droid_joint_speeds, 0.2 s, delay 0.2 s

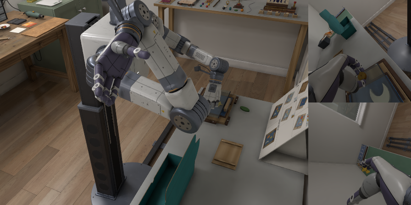R joints 79 13 14 131 108 107 -96, 301 -534 644, 66 -75 5, -62 -58 -53, 96, tips 15 -12 123, 21 106 124, 4 106 125, -13 107 122, -28 104 102. L joints 22 50 -40 113 82 -72 -56, 394 173 53, 1 1 -100, 9 100 1, 19, tips 15 -29 124, 25 -64 125, 7 -63 125, -10 -41 58, -21 -40 53. Torso joints 720. Base. Camera 524 -985 940, -27 76 -59, 95 31 -3

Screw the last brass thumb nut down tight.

[0.00, 0.00, 0.00, 0.00, 0.00, 0.00, 0.00, 0.00, 0.000, 0.000, 0.000, 0.000, 0.000, 0.000, 0.000, 0.000, 0.000, 0.000, 0.000, 0.000, 0.000, 0.000, 0.000, 0.49, -0.39, -0.44, -0.42, 0.05, -0.95, -1.25, 0.96, -0.004, 0.028, 0.009, -0.001, -0.018, 0.005, -0.003, -0.006, 0.002, 0.000, 0.000, 0.000, 0.000, 0.000, 0.000, 0.000, 0.000, 0.000, 0.00]
